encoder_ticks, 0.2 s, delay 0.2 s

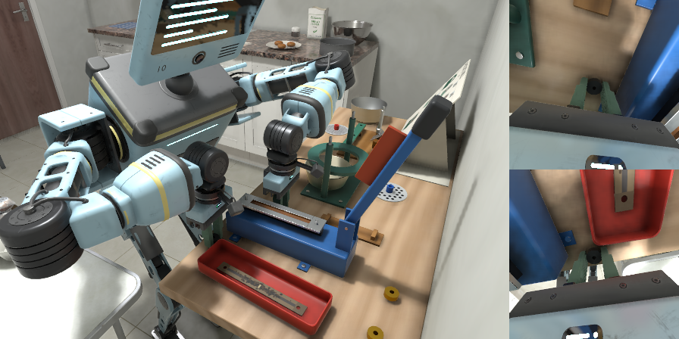R joints 129 38 -88 129 -84 91 -101, 385 -126 864, 0 0 -100, 21 -98 0, 25. L joints 145 24 -108 114 -75 75 -83, 435 64 864, 1 0 -100, 20 -98 0, 25. Torso joints 304. Base. Camera 874 -506 1434, -58 62 -53, 74 68 -1
3513,2482,1042,3515,1092,3084,899,25,3700,2315,825,3340,1192,2897,1103,25,304,0,0,2048

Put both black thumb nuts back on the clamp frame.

3513,2482,1042,3515,1093,3084,899,23,3710,2318,837,3336,1207,2911,1096,23,304,0,0,2048
